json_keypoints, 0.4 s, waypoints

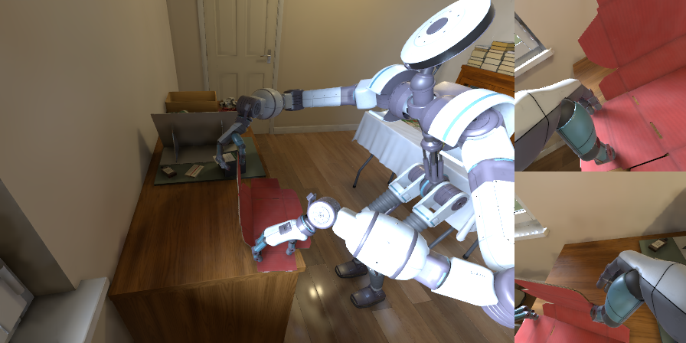R 806 -103 188, -12 67 -73, 95 -13 -28, 40, tips 21 28 153, 29 88 154, 6 89 154. L 718 227 23, 2 -9 -100, -100 9 -2, 84, tips 22 -6 153, 29 -111 154, 5 -111 154. Base. Camera 926 737 726, -21 -80 -56, -97 23 4
{"right": {"points": [820.3, -183.3, 275.2, 777.0, -98.5, 196.2, 834.4, -106.5, 179.1], "thumb": [21.0, 27.7, 152.9], "index": [29.5, 88.5, 154.4], "middle": [6.3, 88.7, 154.3]}, "left": {"points": [715.9, 238.6, 142.9, 665.9, 232.3, 22.2, 769.6, 222.6, 24.7], "thumb": [22.1, -6.2, 153.3], "index": [29.4, -110.7, 154.5], "middle": [5.3, -110.7, 154.4]}, "base": [0.0, 0.0, 0.000]}

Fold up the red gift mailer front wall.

{"right": {"points": [808.8, -235.5, 304.1, 764.1, -166.0, 212.0, 821.9, -174.8, 197.1], "thumb": [21.1, 27.3, 152.9], "index": [29.4, 88.8, 154.4], "middle": [6.3, 88.8, 154.2]}, "left": {"points": [716.5, 240.6, 125.3, 671.3, 232.8, 5.8, 760.0, 224.7, 6.0], "thumb": [21.1, -14.2, 153.2], "index": [29.4, -110.9, 154.5], "middle": [5.7, -101.2, 155.1]}}
